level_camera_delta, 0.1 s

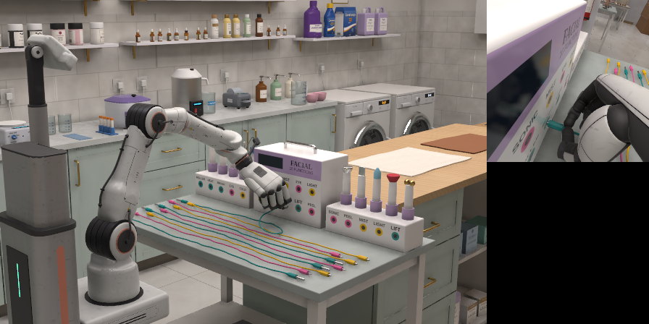R 121 696 2314, 26 92 28, 70 2 -71, 0, tips 24 56 155, 27 76 157, 9 62 96, -14 58 86, -30 57 77. Base. Camera 746, 0 22 98, 100 0 0

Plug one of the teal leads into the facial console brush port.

R506499508500499500500t502510496i502491495m500500496r500501496l500501497
